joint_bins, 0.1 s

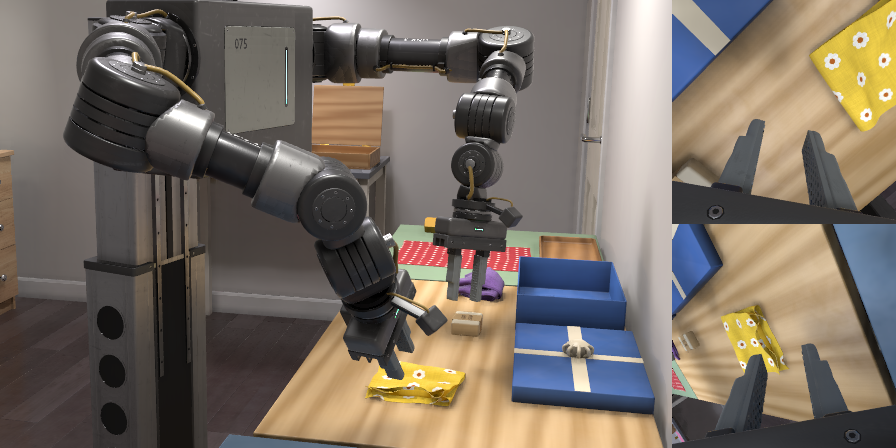R joints 80 55 -104 93 -43 24 -48, 513 -275 119, 0 64 -77, 0 -77 -64, 30. L joints 91 16 -113 104 -58 -3 -43, 475 71 113, 0 -18 -98, -63 -76 14, 33. Torso joints 781. Base. Camera 957 -1305 523, -45 87 -20, 88 47 1

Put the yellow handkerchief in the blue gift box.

128 128 128 128 128 128 128 70 124 115 132 120 118 127 169 76 128 128 128 128
